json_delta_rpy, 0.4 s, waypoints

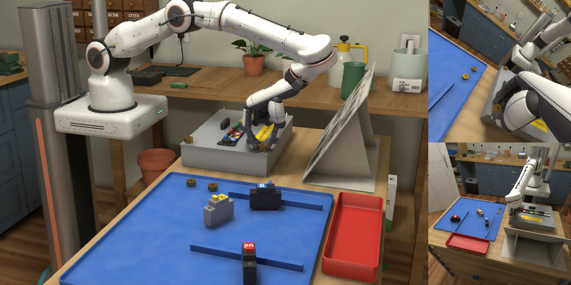R 637 -165 97, 0 0 -100, -99 11 0, 19, tips 21 46 176, 34 86 178, 9 86 177, -14 57 93, -30 56 84. Base. Camera 953 -1416 599, -32 88 -36, 94 34 -2

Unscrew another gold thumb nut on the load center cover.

{"arm": {"position": {"x": -0.7, "y": 0.0, "z": 0.3}, "rotation": {"roll": 0.1, "pitch": -0.1, "yaw": 32.3}, "grip": 0.02, "thumb": {"thumb_x": 1.0, "thumb_y": 8.5, "thumb_z": -2.4}, "index": {"index_x": -0.8, "index_y": -4.5, "index_z": -1.5}, "middle": {"middle_x": -0.6, "middle_y": -2.8, "middle_z": -1.3}, "ring": {"ring_x": 0.1, "ring_y": -0.2, "ring_z": -6.6}, "little": {"little_x": 1.3, "little_y": 1.0, "little_z": -5.6}}}
